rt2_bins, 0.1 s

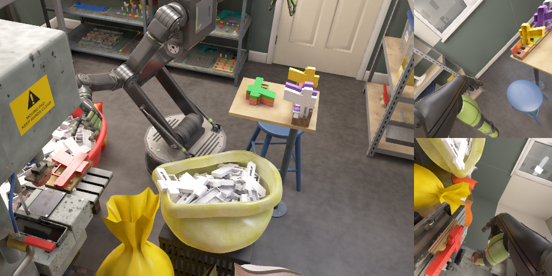R 59 -809 113, 18 -91 -36, 98 19 0, 34, tips 15 13 125, 15 81 126, 6 44 74, -10 40 66, -21 39 60. L 364 339 262, 0 0 -100, -100 0 0, 96, tips 15 12 123, 21 -106 124, 4 -106 125, -13 -107 122, -28 -104 102. Base. Camera 899 -1493 975, -34 68 -65, 88 48 4

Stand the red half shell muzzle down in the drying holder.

0 129 124 117 122 127 129 164 128 128 128 128 128 128 128 128 128 128 128 128 128 128 128 128 128 128 128 128 128 0 128 128 128 128 128 128 128 128 128 128 128 128 128 128 128 128 128 128
